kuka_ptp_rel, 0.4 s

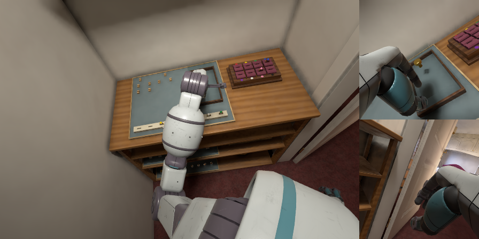R joints 1 28 -43 109 -72 -47 104, 428 -70 624, 56 13 -82, 83 -17 53, 30, tips 21 33 154, 30 83 155, 6 83 154. L joints 17 28 27 123 17 -86 23, 556 560 922, 12 4 -99, -83 -55 -12, 11, tips 21 -36 153, 23 -80 155, 9 -54 92. Torso joints 493. Base. Camera 61 249 1604, 38 40 -83, 51 -84 -18

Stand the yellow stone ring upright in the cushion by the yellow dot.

L: PTP_REL {A1 -9.83, A2 -1.21, A3 11.45, A4 2.66, A5 6.19, A6 3.45, A7 -4.52}
L: GRIP(11.4)
